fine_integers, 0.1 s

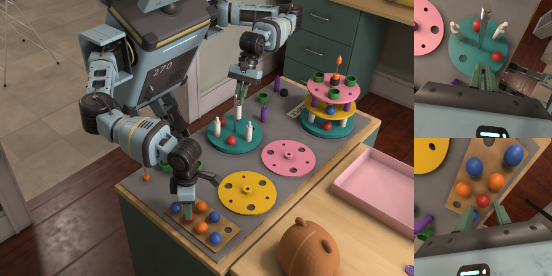R 622 -418 70, 0 0 -100, 71 -71 1, 45. L 427 33 124, 12 -43 -90, -97 -26 0, 8. Base. Camera 1229 -957 1022, -53 55 -65, 72 69 -1
62165,-41793,7040,29001,11972,57,4473,42688,3257,12362,22340,-17194,5222,825,0,0,0

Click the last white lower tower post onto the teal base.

62166,-41795,7028,29002,11971,54,4473,42678,3142,11407,22269,-17119,5287,0,3,2,0
